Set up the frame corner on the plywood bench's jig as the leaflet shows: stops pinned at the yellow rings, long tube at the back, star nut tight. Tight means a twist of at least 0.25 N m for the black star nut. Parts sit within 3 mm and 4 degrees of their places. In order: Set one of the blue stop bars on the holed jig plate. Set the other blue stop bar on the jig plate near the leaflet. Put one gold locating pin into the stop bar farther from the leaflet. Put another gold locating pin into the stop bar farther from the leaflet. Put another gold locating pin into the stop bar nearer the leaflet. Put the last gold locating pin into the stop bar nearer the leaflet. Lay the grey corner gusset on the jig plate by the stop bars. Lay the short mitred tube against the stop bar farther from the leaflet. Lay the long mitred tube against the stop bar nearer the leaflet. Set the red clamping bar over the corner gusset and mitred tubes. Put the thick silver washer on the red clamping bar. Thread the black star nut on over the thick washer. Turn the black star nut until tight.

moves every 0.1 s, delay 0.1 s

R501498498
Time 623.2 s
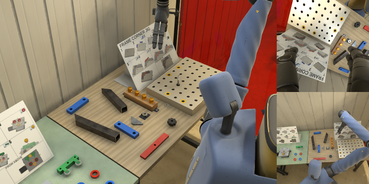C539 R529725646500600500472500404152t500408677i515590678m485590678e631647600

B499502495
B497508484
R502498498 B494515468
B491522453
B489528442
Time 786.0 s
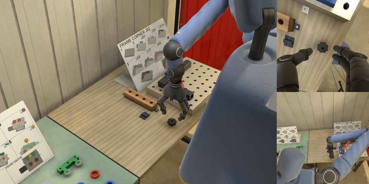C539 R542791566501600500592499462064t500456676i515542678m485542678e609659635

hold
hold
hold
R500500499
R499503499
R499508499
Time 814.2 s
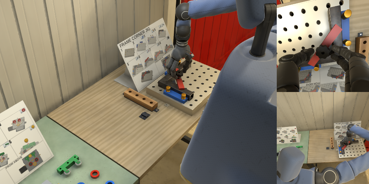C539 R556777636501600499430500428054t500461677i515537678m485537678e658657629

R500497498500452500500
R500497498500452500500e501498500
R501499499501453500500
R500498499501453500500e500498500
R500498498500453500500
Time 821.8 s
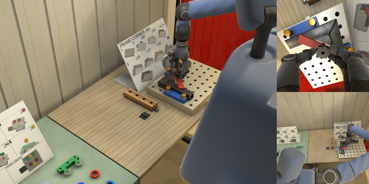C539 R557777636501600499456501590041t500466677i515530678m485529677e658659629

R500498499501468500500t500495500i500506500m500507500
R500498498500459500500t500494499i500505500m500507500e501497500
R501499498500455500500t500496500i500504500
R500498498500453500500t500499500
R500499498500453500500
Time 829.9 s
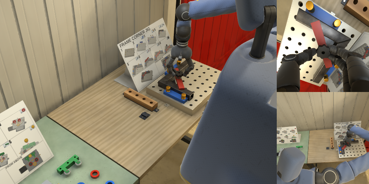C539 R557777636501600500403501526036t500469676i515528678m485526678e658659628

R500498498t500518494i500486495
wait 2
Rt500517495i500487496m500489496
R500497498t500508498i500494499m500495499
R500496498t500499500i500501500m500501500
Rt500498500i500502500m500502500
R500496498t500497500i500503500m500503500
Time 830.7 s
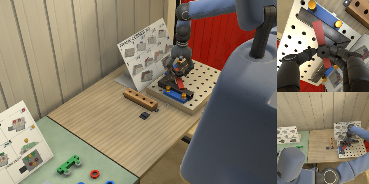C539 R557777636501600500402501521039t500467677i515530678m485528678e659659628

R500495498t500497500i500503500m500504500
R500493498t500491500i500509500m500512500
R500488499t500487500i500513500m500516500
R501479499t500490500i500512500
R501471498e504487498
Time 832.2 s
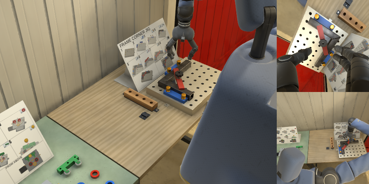C539 R557749636500600500402500521070t500453677i515545678m485545678e661644626

hold
hold
hold
hold
hold
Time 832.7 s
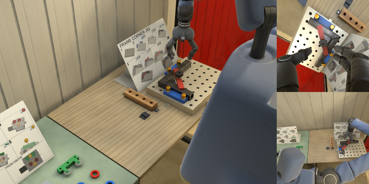C539 R557749636501600500402501521070t500453677i515545678m485545678e661644626

hold
hold
hold
hold
hold
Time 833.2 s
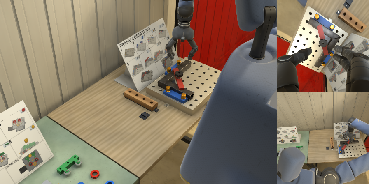C539 R557749636501600500402501521070t500453677i515545678m485545678e661644626

done
